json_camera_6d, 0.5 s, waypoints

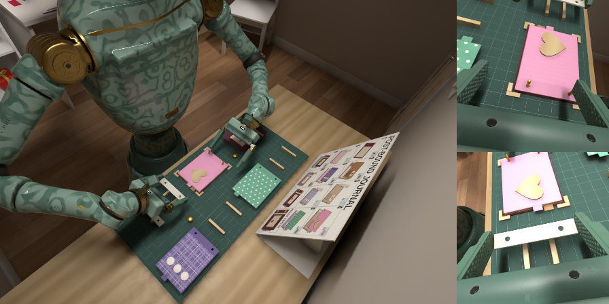R -175 115 791, 48 -11 87, 74 57 -34, 104. L -9 10 884, -59 81 3, -76 -56 33, 110. Base. Camera 780, 9 -59 -80
{"right": {"position": [-0.175, 0.115, 0.791], "rotation": [0.461, -0.813, -0.356, 0.744, 0.573, -0.344], "gripper": 0.104}, "left": {"position": [-0.009, 0.010, 0.884], "rotation": [-0.285, -0.174, -0.943, -0.759, -0.560, 0.333], "gripper": 0.110}, "base": [0.000, 0.000, 0.000]}

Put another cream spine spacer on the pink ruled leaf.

{"right": {"position": [-0.083, 0.037, 0.861], "rotation": [0.455, -0.812, -0.365, 0.746, 0.571, -0.342], "gripper": 0.096}, "left": {"position": [0.115, 0.042, 0.871], "rotation": [-0.287, -0.177, -0.941, -0.752, -0.566, 0.337], "gripper": 0.110}, "base": [0.000, 0.000, 0.000]}
